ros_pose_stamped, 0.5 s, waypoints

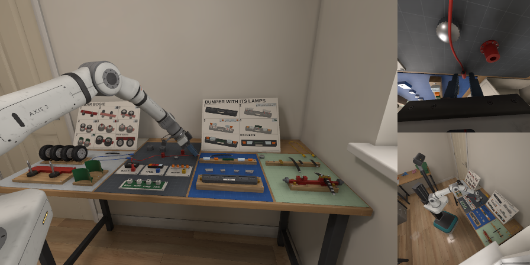R 730 374 21, 54 -19 -82, 33 94 0, 22. Base. Camera 366 -408 425, 42 85 -32, 89 -46 -4
pose: {position: {x: 0.7301, y: 0.3744, z: 0.0212}, orientation: {x: 0.159, y: 0.940, z: -0.051, w: 0.298}}
gripper: {position: 0.0220}
base: {forward: 0.0000, left: 0.0000, turn_left: 0.000}

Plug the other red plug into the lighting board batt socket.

pose: {position: {x: 0.7298, y: 0.3753, z: 0.0136}, orientation: {x: 0.155, y: 0.940, z: -0.049, w: 0.299}}
gripper: {position: 0.0000}
